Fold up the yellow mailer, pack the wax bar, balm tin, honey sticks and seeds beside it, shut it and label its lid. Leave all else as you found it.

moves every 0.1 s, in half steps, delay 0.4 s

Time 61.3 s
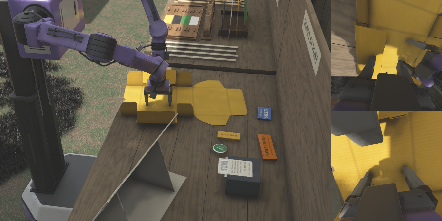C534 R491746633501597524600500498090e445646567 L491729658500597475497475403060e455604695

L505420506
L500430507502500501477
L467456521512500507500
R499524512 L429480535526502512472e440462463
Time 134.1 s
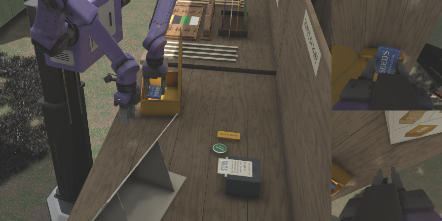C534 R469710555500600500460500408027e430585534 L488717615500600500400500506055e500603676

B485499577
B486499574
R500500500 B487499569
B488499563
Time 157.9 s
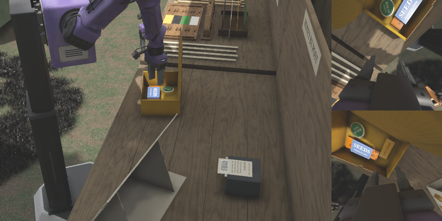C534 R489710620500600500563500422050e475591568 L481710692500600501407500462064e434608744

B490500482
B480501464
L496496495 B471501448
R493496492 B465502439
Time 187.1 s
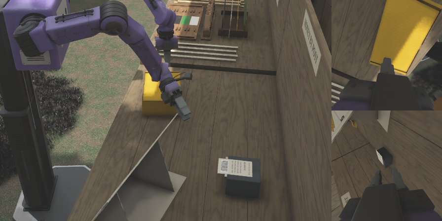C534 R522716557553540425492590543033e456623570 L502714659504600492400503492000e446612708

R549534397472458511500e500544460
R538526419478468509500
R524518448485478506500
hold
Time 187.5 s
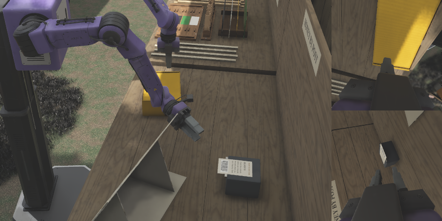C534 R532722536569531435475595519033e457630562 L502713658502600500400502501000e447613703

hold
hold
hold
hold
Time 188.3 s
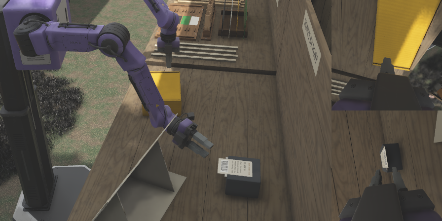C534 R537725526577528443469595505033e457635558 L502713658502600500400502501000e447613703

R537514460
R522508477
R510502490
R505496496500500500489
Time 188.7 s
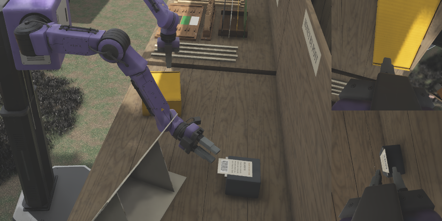C534 R545728518577528443470595506033e457642557 L503713658502600500400502501000e447613703

R501494498
R501492498
R500492500
hold
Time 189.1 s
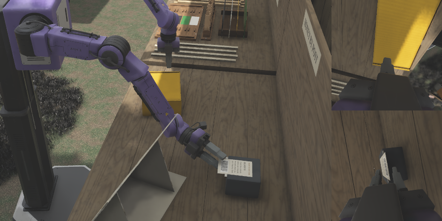C534 R548729515577528443470595506022e456646557 L502713658502600500400502501000e447613703

hold
R500498500500500500478
R500500500
hold
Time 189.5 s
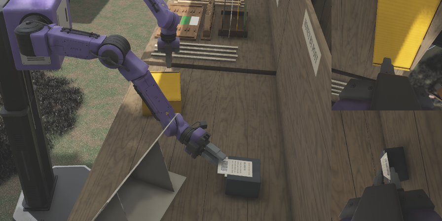C534 R548728515577528443469595506022e456644557 L503713658502600500400502501000e447613703

hold
hold
hold
hold
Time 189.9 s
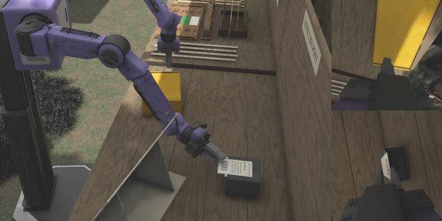C534 R548727515577528443469595506022e456644557 L503713658502600500400502501000e447613703

hold
hold
hold
R493496502e498490489
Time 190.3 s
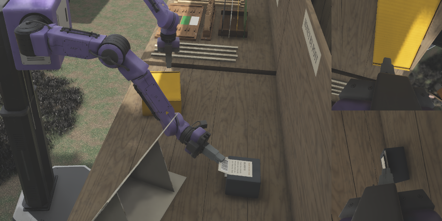C534 R548727515577528443470595506000e456644557 L502713658502600500400502501000e447613703

R485488506e498474489
R475472514
R464452525
R466430539
R474420553
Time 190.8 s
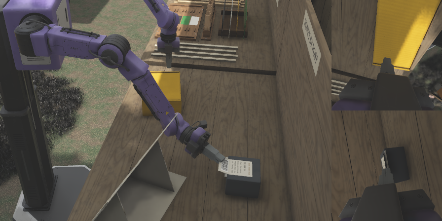C534 R547727516577528443469595506000e456643556 L503714658502600500400502501000e447613703

R487420575e492414524
R493426594e492426534
R483438617e492436544
R468452631498498499500e492444554
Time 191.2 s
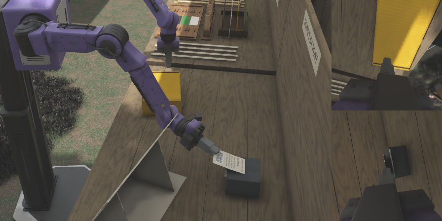C534 R542718521577528443469595506000e456632556 L502713658502600500400502501000e447613703

R456462639498496499500e492452558
R450472642e491458563
R443478642500494500500e490464564
R438484641500494500500e490470567
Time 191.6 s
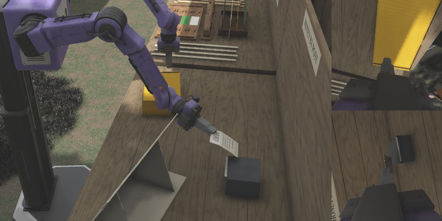C534 R540708537577528443469595506000e455620562 L503713658502600500400502501000e447613703

R432488639500494500500e489476569
R428494638500494500500e489484572
R424498636500494500500e487490575
R420502635500494500500e486496576
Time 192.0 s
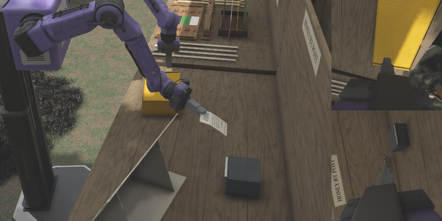C534 R531704559579528445469595505000e453614572 L503713658502600500400502501000e447613703

R418506631500492500500e487504575
R418506631498492499500e493512557
R418506631498492499500e500524540
R418506631500494500500e505534534
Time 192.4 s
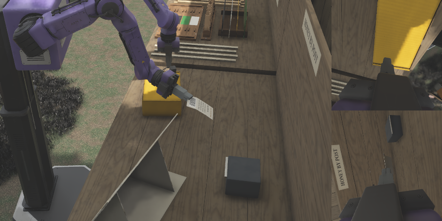C534 R519703581581528448469595504000e451612584 L503713658502600500400502501000e447613703

R420508632500494500500e510546527
R423508634500494500500e513560527
R426512637500494500500e514576528
R433514637500494500500e513590530
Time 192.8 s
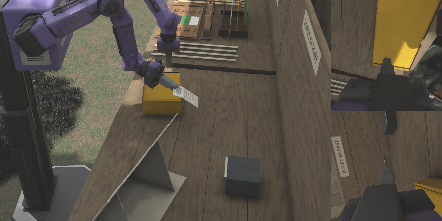C534 R505704604583528452469595503000e450614591 L502713658502600500400502501000e447613703

R445520638e506602539
R457524632500496500500e494596552
R469524616e485588554 Le500500500
R478522593e484574545 Le501500498
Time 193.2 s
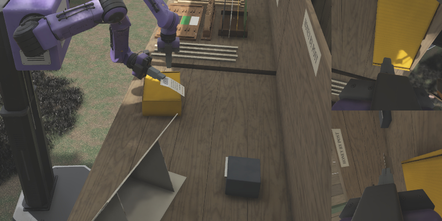C534 R494706623584528454469595502000e452625596 L502713658502600500400502501000e447613703

R486514559e489554524
R495508531e494532511
Re499514502
hold
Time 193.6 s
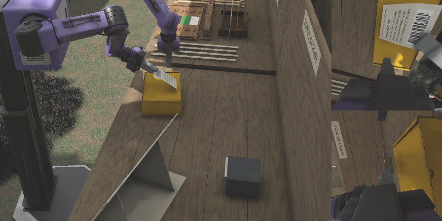C534 R488710642585528455469595501000e451639604 L503713658502600500400502501000e447613703

hold
hold
hold
R502516501
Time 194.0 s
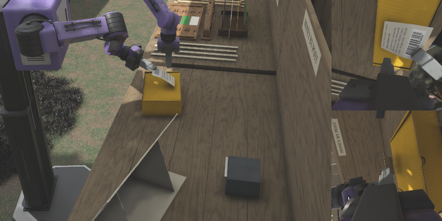C534 R488710646585528455469595501000e450643605 L503713658502600500400502501000e447613703

R502532501e498538499 L498502496
R496548502e496554499 L488512466
R492556501e493560500 L476526432
R487554500e490552503 L467542413
R486548499 L463554415
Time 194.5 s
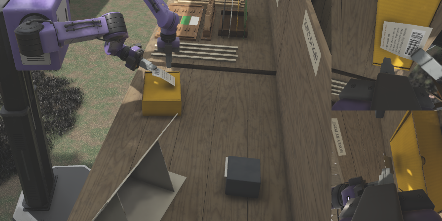C534 R488712646585528455469595501000e450645606 L502713658502600500400502501000e447613703

R488534499 L470558440
R493522500 L479556467
R496512502 L491546488
L497538498
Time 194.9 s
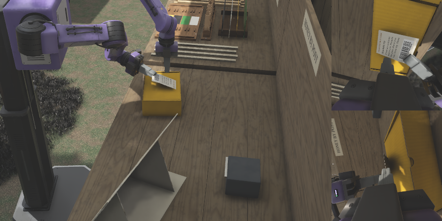C534 R487720647585528455469595501000e449654606 L499718649502600500400502501000e448615695

L501526498
L506518499
L523516499
L543514499
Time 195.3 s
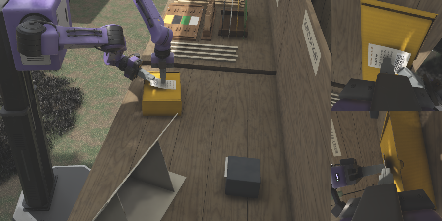C534 R485724647585528455469595501000e448656606 L496726643502600500400502501000e450619691

L560512500
R495494504500500497512 L563514502
L548512503
L529508501
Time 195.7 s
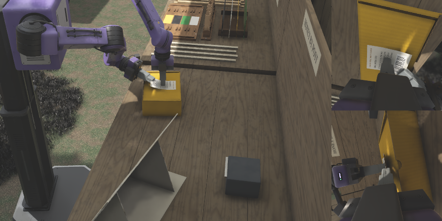C534 R486725646585529456468595501000e448656606 L496727643501600500400501501000e450621690

hold
hold
hold
hold
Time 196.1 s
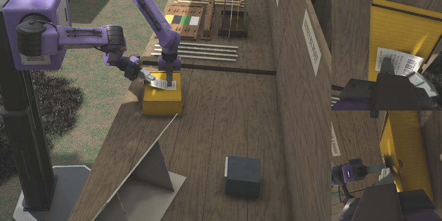C534 R486724647585528456469595501000e448656606 L504728643501600500400501501000e451627689

Re503514490
Re504530478
R499500502e502536477
R479492512e496522495
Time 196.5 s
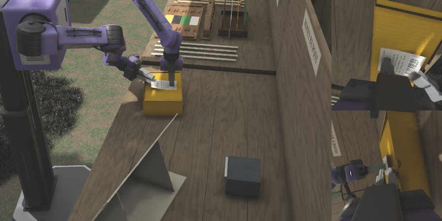C534 R485724647585528456469595501012e448656606 L506728643502600500400502501000e451627689

R454486518500496500500e494500511 L504504498
R430486510504484501500e505474504 L504496491
R422494492508470499500e515468486 L505488479
R433524476513460500500 L508484469
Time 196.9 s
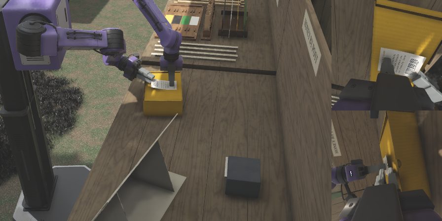C534 R484723647585528456469595501012e448660604 L506728643502600500400502501000e451627689

R455550467516456499500 L508482466
R487560468516454499500e521526428 L506490475
R511554476514456501500e520510435 L508498486
R515536486509466502500e516498455
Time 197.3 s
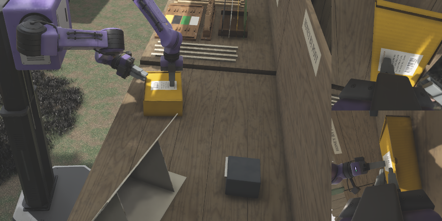C534 R474722648589529465469595501012e450657603 L506727641502600500400502501000e451627687

R512518494
hold
L499500502
hold
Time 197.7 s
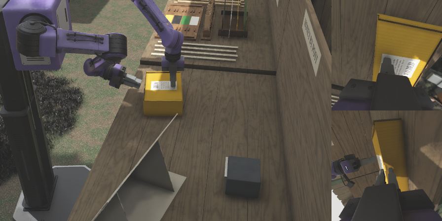C534 R472730643595531490469595501012e453659593 L508726637502600500400502501000e451629685

R500500500
hold
hold
R504500501501498498500 L500502500
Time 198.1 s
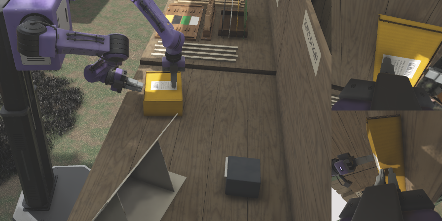C534 R473731643595531496469595501012e453658592 L508726637502600500400502501000e451629685

R510500500501496498500 L501508498500498500500
R511500498501494498500 L501512498
R508500499 L498516499
L486514499500498500500
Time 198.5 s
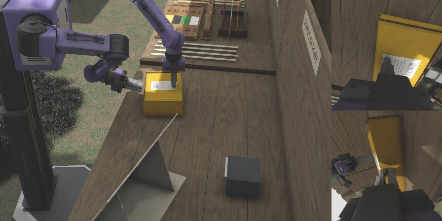C534 R473732643595531496469595501012e453658592 L508726638502600500400502501000e451629685

L464510501
L443508500
R503500500 L426510500
L416510500
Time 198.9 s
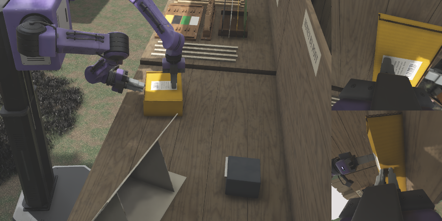C534 R474732643595530499470595500013e454657592 L508728637503600500400503500000e451630684

L412510502
L412510502
L416510503
L433500503
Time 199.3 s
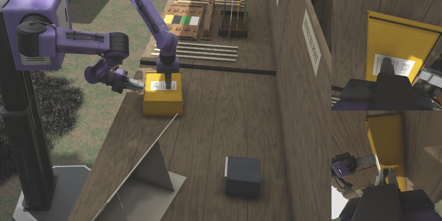C534 R474732643595530499470595500012e454657592 L497728637504600500400504500000e450623685

L459486505
L511474516
L566466532e509510539
L604476547e521540543
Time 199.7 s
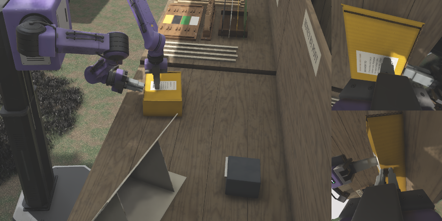C534 R474731643595530499470595500012e454657592 L487728637503600500400503500000e448615685

L627496557e525566536
L614514552e523572522
L580524537
L543526519
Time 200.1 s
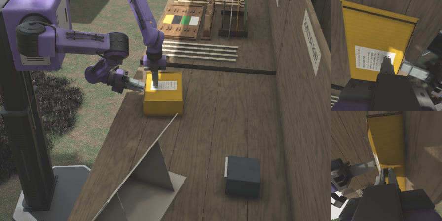C534 R475731643595530499470595500012e454657592 L492724641502600500400502500000e448616689

L517522507
L493514502
L468508499
L446508500
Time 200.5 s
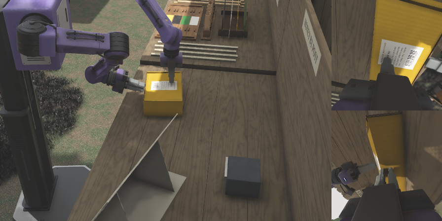C534 R475731643595530499470595500013e454657592 L507727648502600500400502500000e451626692

L426508500
L416510500
L410510501
L411510499
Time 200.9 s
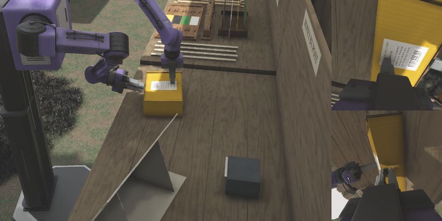C534 R474732643595530499470595500013e454657592 L505728648503600500400503500000e451624692

L414510501
L432508502
L453508503
L474508501
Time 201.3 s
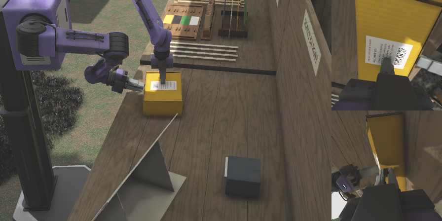C534 R474732643595530499470595500012e454657592 L493728648504600500400504500000e449616693

hold
hold
L492506501
R500500500 L493496500
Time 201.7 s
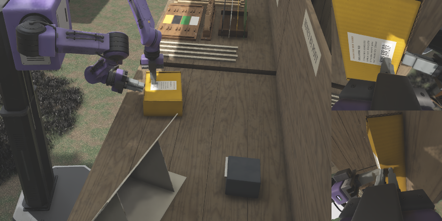C534 R474731643595530499470595500012e454657592 L485729648504600500400504500000e447612692

R495498494500500500505 L496480502500500503516e496492515
R477492468502496501500 L501446518e487470535
R460484436502494501509e512492450 L503414540500500500532e473448557
R457478406503490500500e518482429 L502406571
R466474388503490500510e518470419 L500414597500500500517
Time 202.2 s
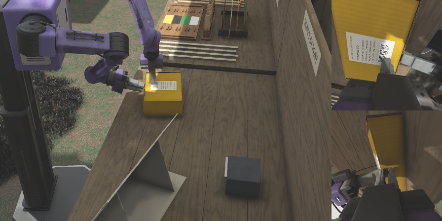C534 R474731643595530499470595500015e454657592 L484728648503600500400503500000e447611692

R478474379503490500500e516458417 L501426613
R487472376503490500510e514442421 L504436615500500500509
R493468375503490500500e510432423 L504448602
R496462378503490500509e506424432 L503460584
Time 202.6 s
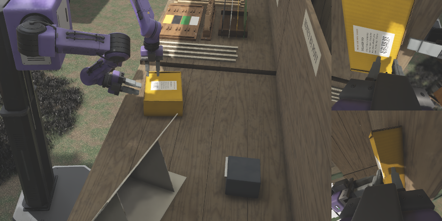C534 R469729631595531504469595500036e456654583 L485715657503600500400503500051e442603703

R499460380503492500500e501416438 L501474553
R502460387503494500504 L500486527502500501500
R503464402503494500500
R503472422
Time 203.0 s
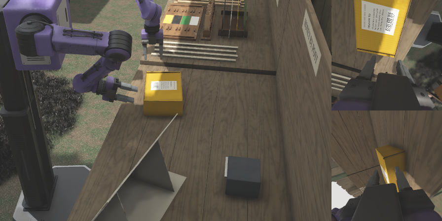C534 R467725614595531509469595500055e458644571 L485707672503600499400503500060e435598717

R502482450
R502490474
R502494491500500500500
R500498497
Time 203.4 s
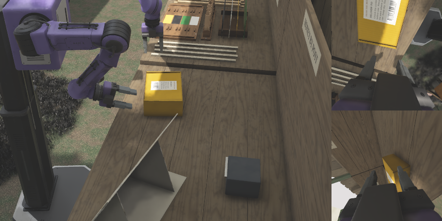C534 R467718597594530514469595500059e457632565 L485704677503600500400503500060e433597719

hold
hold
hold
R500500500
